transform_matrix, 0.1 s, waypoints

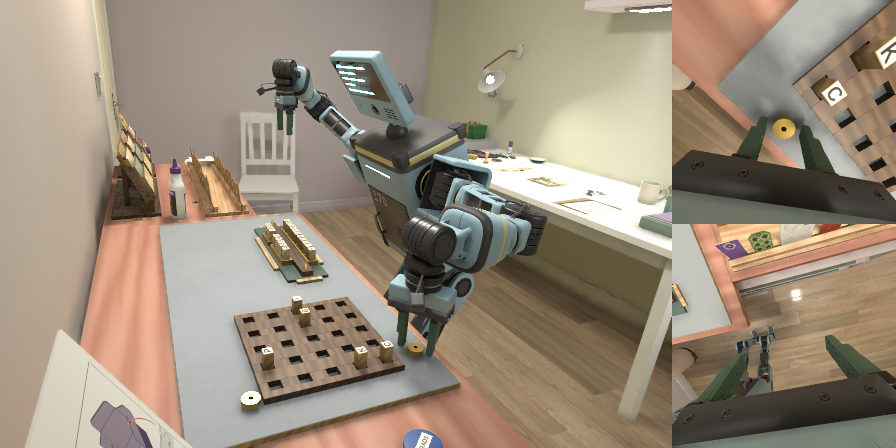R 365 -350 1257, 0 0 -100, 0 -100 0, 110. L 409 669 1018, 0 1 -100, 60 -80 0, 45. Base. Camera 836 1257 1509, -37 -86 -35, -92 38 4
right matrix: 1.000 0.000 0.000 0.365 0.000 -1.000 0.000 -0.350 0.000 0.000 -1.000 1.257; gripper: 0.110
left matrix: 0.801 0.598 -0.001 0.409 0.598 -0.801 0.005 0.669 0.003 -0.004 -1.000 1.018; gripper: 0.045
base: 0.000 0.000 0.000

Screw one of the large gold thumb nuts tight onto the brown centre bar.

left matrix: 0.804 0.594 0.000 0.408 0.594 -0.804 0.005 0.668 0.003 -0.004 -1.000 1.014
